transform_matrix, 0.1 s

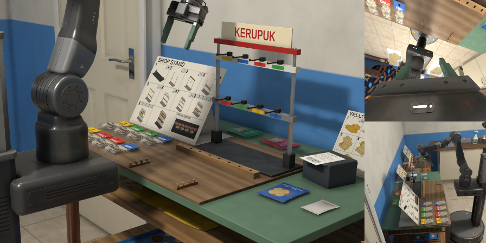R 461 1 406, -46 -2 -89, 37 -91 -18, 74. Base. Camera -607 -1383 617, 60 76 -26, 78 -62 1
matrix: 0.806 0.373 -0.460 0.461 0.412 -0.911 -0.017 0.001 -0.425 -0.176 -0.888 0.406; gripper: 0.074
base: 0.000 0.000 0.000

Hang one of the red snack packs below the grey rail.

matrix: 0.811 0.250 -0.529 0.449 0.288 -0.958 -0.012 0.013 -0.509 -0.143 -0.849 0.376
